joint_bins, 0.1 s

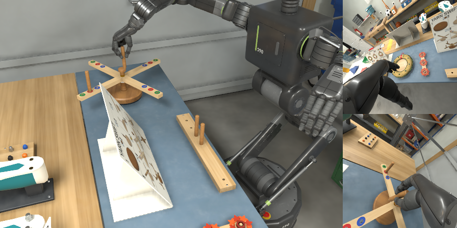R joints 115 62 -108 97 67 -72 66, 554 -380 250, 0 1 -100, 90 -44 -1, 7, tips 15 36 124, 23 56 125, 6 60 125, -10 43 55, -22 42 51. L joints 102 92 -59 115 83 -96 37, 362 464 384, 0 0 -100, -96 -29 0, 96, tips 15 12 123, 21 -106 124, 4 -106 125, -13 -107 122, -28 -104 102. Torso joints 262. Base. Camera 990 866 852, -39 -72 -58, -88 47 0

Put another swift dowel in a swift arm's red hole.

131 130 123 115 134 136 113 0 128 128 128 128 128 128 128 128 128 128 128 128 128 128 128 128 128 128 128 128 128 128 255 128 128 128 128 128 128 128 128 128 128 128 128 128 128 128 128 128 128 128
